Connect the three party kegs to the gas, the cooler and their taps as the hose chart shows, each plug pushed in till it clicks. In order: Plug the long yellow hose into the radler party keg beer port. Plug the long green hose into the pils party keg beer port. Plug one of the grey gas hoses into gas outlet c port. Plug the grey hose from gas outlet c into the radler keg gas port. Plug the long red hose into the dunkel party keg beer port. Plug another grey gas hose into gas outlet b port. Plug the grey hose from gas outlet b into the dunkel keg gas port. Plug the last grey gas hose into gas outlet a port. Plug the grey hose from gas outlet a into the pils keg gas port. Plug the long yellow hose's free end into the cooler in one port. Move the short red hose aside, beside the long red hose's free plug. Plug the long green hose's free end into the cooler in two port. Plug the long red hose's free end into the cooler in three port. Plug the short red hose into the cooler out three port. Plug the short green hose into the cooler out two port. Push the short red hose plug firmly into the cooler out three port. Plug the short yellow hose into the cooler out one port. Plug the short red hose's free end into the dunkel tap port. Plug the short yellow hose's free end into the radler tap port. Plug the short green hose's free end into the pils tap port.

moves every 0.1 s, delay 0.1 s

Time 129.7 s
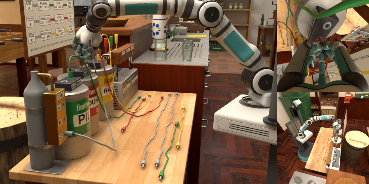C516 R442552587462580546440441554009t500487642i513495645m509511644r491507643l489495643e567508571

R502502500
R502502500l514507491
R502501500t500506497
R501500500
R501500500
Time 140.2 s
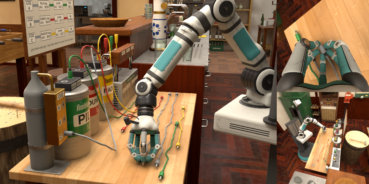C516 R505629509495583444507556583024t500475647i519494645m511514645r489514645l483494646e575503563

R501502503483500501500
R501502502489500501500
hold
hold
Rt500503499
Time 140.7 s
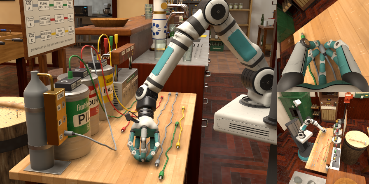C516 R505628510494569428506572569024t500474648i519494646m511513645r488514645l482494646e571505567

Rt500501499m500501500r500501500
Rt500499500
Ri501500500m501501500r499501500l499500500
Rt500498500i502499500
Rt500498500m502503501r499503501l498499500
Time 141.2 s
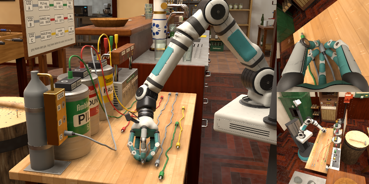C516 R505629510494569428506572569023t500474647i519494646m510512644r488512644l482494646e571506567

Rt500498500i502499500m503505501r498505501l498499500
Rt500499500l498499500
Rm503506502r497506502
Ri501500500m504507503r497507503
Rt500504499i500500501m504507504r498508504l500500501
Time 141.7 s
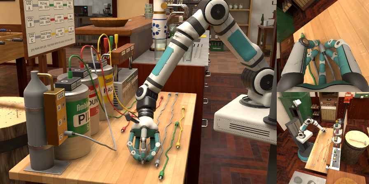C516 R505629510494569428506572569025t500472647i522493646m510512643r488512643l479493646e571506567

Rt500507499i497501501m501503504r500503504l503501501
hold
Rt500505500i496501500r501502502
Rt500501499i498501499m500501500r501501500l502501499
Rt500501500i498501499m499501500r502501500l502501499
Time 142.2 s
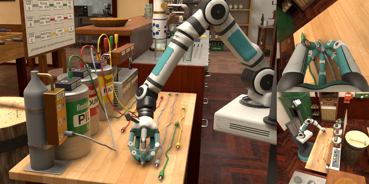C516 R505629510494569428506572569021t500479646i519494647m511513646r488513646l481494647e571505567

Ri498500499l502501499
Rt500501500
Ri499500500
Rl501500500
hold
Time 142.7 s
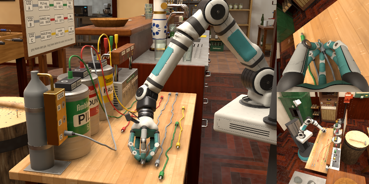C516 R505629510494569428506572569019t500480646i517494646m511512645r489512645l483495646e571506567

hold
Rt500504498i495502497m496498498r504498498l505502497
Rt500509496i488504494m492492495r509492494l512504494
Rt500513493i482506489m488487490r513487489l518506489
Ri485505491
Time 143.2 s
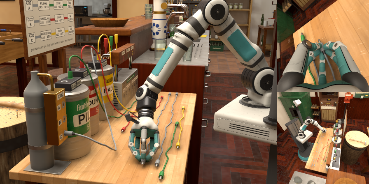C516 R505629510494569428506572569014t500483645i513496644m510510644r490510644l487496644e571506567

Rt500507496
Rt500508496i485505491m489488491r511488491
hold
Rl515505490
R501497500t500509495m488488490r511488490l516505490
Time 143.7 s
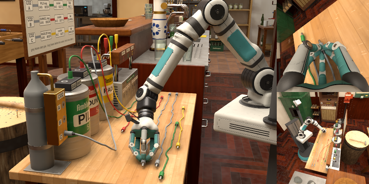C516 R505629510494569428506573568010t500486643i512496644m509509644r491509644l488496644e571506567

R501493500
R501487500
R501481500
R501476500
R501474500
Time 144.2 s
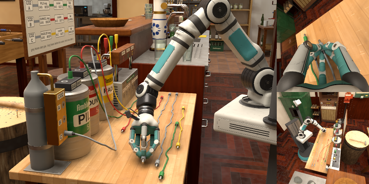C516 R505624510494568427506573568010t500487643i512496644m509509644r491508644l488496644e573503568

R501479500
hold
hold
R501499500
hold
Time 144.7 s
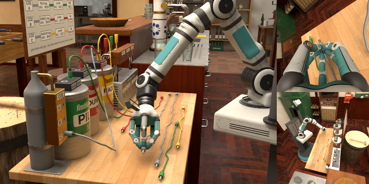C516 R505617509494569427506573568010t500487643i512496644m509509644r491508644l488496644e578500569

R500495498500503501500
R499490494499508501500
R498485490499513501500
R497483488500517501500
R495481487500519501500
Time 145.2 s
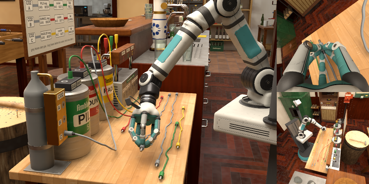C516 R504613507485568428513573567010t500487643i512496644m509509644r491508644l488496644e582498568

R494482488500519501500
R492483489500519501500
R490483490500519501500
R489484491500518501500
R488484492500518501500
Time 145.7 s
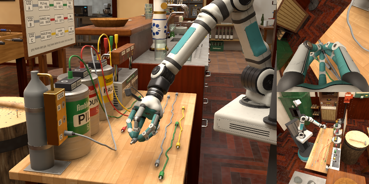C516 R499604501460568438534574558010t500487643i512496644m509509644r491508644l488496644e594492566

R486484493501519501500
R485485494501519501500
R485487495501519501500
R484487495501518501500
R484489496500518501500
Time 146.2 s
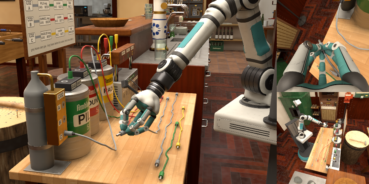C516 R490597498441568456551574544010t500487643i512496644m509509644r491508644l488496644e598491563

R483490497500519502500
R482491498500519503500
R482492498500518504500
R482495499499518503500
R481495500499518503500
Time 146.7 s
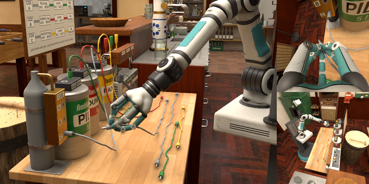C516 R480593496427565479561576524010t500487643i512496644m509509644r491508644l488496644e595494557

R480495500499519503500
R479495501499519503500
R479495501499517502500
R479495502499516502500
R480496502499514501500
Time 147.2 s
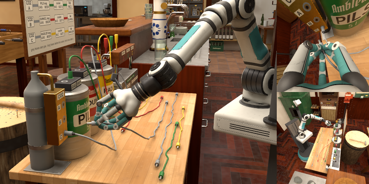C516 R468590497421562504562579502010t500487643i512496644m509509644r491508644l488496644e588500549

R482497503500511501500
R483497504500508501500
R483498504
R485498504
R490498503
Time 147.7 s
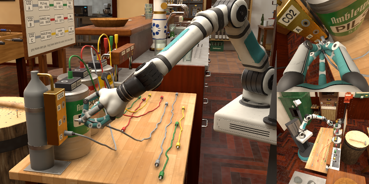C516 R458589499423561517560579490010t500487643i512496644m509509644r491508644l488496644e580507543

R494499502
R497499501
R499499501
hold
hold
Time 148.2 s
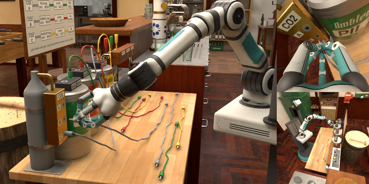C516 R454589500422561517560579490010t500487643i512496644m509509644r491508644l488496644e578508543

R495498502499501500500
R490497503498501500500
R491497503
R495498502
R497499500
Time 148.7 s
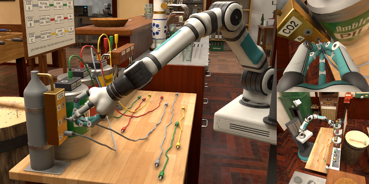C516 R451589501423561517560579488010t500487643i512496644m509509644r491508644l488496644e576509544

R498499500
R498499501
R498498502
hold
hold
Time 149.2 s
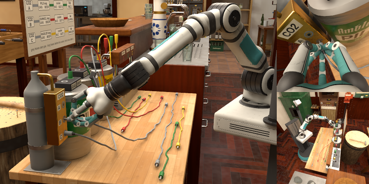C516 R449589501423561517560579488009t500487643i512496644m509509644r491509644l488496644e575510543

R496499501t500511494i481507487m486485487r514485487l519507487
R492499502500500501500t500515490i476508481m483481481r517481481l524508481
R489499503500500502500t500516490i475508481m482480481r517480481l525508481
R488500504500500503500
R488500504m482479480
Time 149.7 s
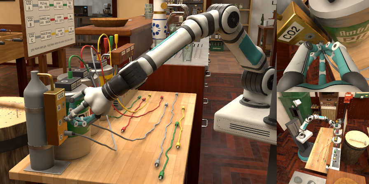C516 R447589501422560517559580488008t500488643i512497644m509509644r491509644l489497644e574512543

R488499504r518479480
R490498504500500499500l525507480
R490497504499500497500
R490497504499500496500
R491497503499500497500
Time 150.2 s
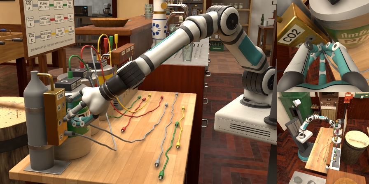C516 R445589501423562517560579488009t500490642i512498644m509510644r491510644l489498644e573513543

R494498502
R499499501500500502500
R502499501500500504500
R505499501
R504499501
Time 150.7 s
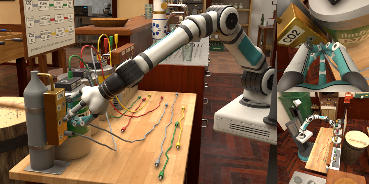C516 R445589501424562517561578487009t500489643i512497644m509510644r491510644l489498644e573512543

R503499501500500501500
hold
hold
R502499500m482479480r517480481l525508481
R501499500t500508495i483505488m487486488r512487488l516505488
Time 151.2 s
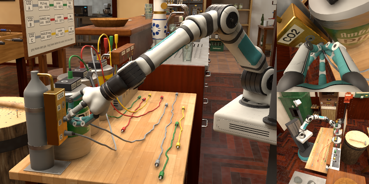C516 R446589501422561517559579488008t500489643i512496644m510509644r491509644l489497644e574512543

Rt500495501i500500498m498501498r502501498l499499498
R502499500t500485503i512496502m505512502r494512502l487495502
Rt500484504i514495503m507514503r493514503l485495503
R502498500t500487503i514495503m507514503r493513503l486496504
Rt500496501i507498501m503506501r496506501l494498501
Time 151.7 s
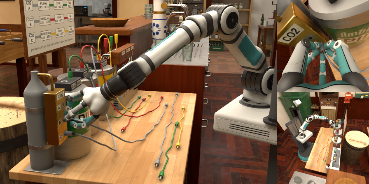C516 R446589501422561517560579488028t500476646i520494645m513517646r487517645l480493645e574512543

Ri502500500m501501500r499501500
hold
Ri499500500
R502499501t500498500i501499500m501501500r499501500l498499500
R506496500t500494500i505498500m503504500r497504500l495498500
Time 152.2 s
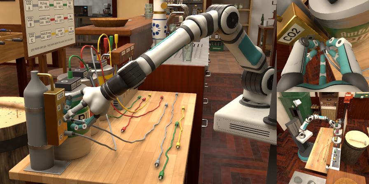C516 R446589501423561517560579488039t500473647i526492646m516523647r484522646l474492646e574512543

R511491498
R518485497t500497500
R524481495
R529477494
R530476495501499500500
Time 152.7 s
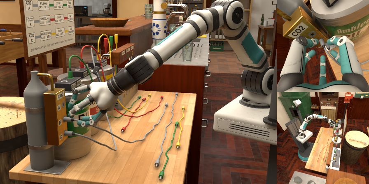C516 R453583500422561517559579488049t500467647i531490646m519526647r481526646l469490646e579507544

R528480499504495500500
R525486505508491500500
R523489509510488501500
R523490511511486501500
R521492514512485501500
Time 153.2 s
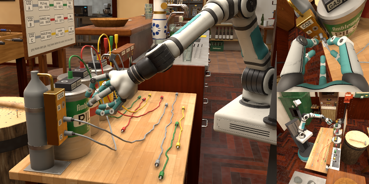C516 R467574500420558513559581503049t500467647i531490646m519527647r481526646l469490646e591497550

R518494515512484501500
R516496516512484501500
R515497517512485501500
R513498518512485501500
R512499519512485501500
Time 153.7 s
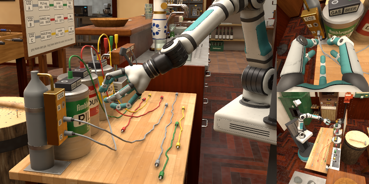C516 R477571508416555502551577538049t500467647i531490646m519527647r481526646l469490646e602490560

R512499520512484501500
R512500520511484501500
R511500520511485500500
R510500521512485500500
R510501522511484500500
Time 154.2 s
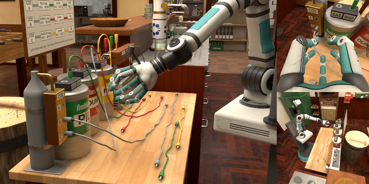C516 R483572517417555489535566567049t500467647i531490646m519527647r481526646l469490646e612487569

R510502523511484500500
R510503523511484500500
R509504523511484500500
R509505524511484501500
R509507524511483501500
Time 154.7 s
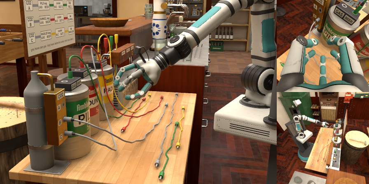C516 R488573529422558476511550586049t500467647i531490646m519527647r481526646l469490646e619486575

R510508525510483502500
R510510525509484503500
R510510525509484503500
R509510526510483503500
R510510526510483503500
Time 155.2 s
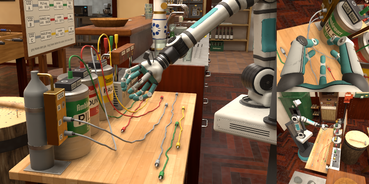C516 R493578542429560464481532593049t500467647i531490646m519527647r481526646l469490646e623485577

R510510526510483503500
R510509526510483503500
R511509527510484503500
R511509528509484502500
R511509527509483502500
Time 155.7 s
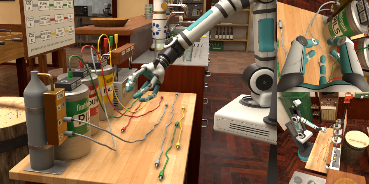C516 R499583556438564454450513586049t500467647i531490646m519527647r481526646l469490646e621485578

R511509527510483502500
R512509528510483502500
R512508528510483502500
R511507528509483502500
R512507528509483502500
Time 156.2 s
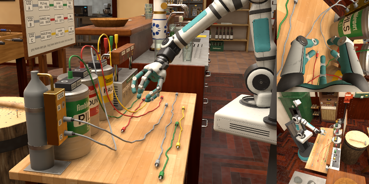C516 R505588570451570448425497566049t500467647i531490646m519527647r481526646l469490646e616486581

R512508529510483502500
R512508529510483502500
R512507529510483501500
R512507529510483501500
R512507529509483501500
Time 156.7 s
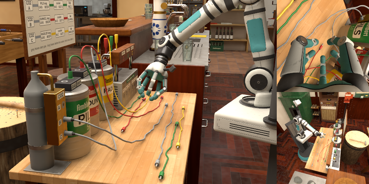C516 R512593586466578448408484537049t500467647i531490646m519527647r481526646l469490646e611487585

R512506529509483502500
R512507529509483502500
R512506530510483501500
R512507530510483501500
R512506530509483501500
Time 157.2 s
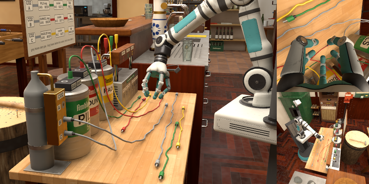C516 R518597602479586453402478503049t500467647i531490646m519527647r481526646l469490646e606488590

R512506529509483501500
R512506530510483501500
R511506530509483501500
R511506529509482501500
R511506529509482501500
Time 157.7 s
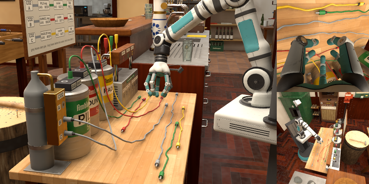C516 R524601618491592463408478468049t500467647i531490646m519527647r481526646l469490646e602490594

R511506529509483501500
R510507530510483501500
R510506530510483501500
R510505527509484501500
R506503516505490500500
